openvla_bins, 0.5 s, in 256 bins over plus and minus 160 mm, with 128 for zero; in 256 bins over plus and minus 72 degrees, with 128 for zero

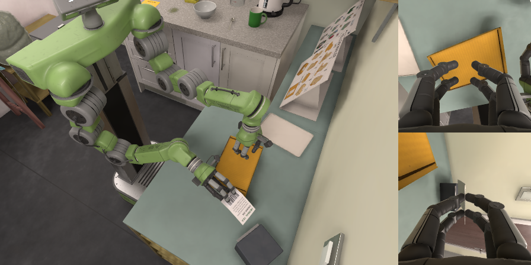R 107 227 863, 74 64 -21, 14 -46 -88, 0, tips 18 -5 147, 18 8 146, -18 7 146, -18 -7 146. L 185 71 933, 6 61 79, -73 57 -38, 24, tips 19 20 147, 18 -20 146, -18 -20 147, -18 20 146. Base. Camera 976, -4 -59 -81

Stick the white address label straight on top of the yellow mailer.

109 67 173 128 115 111 0 128 128 128 128 128 128 128 128 128 128 128 128 128 128 128 128 128 128 48 128 128 128 128 128 128 128 128 128 128 128 128 128 128 128
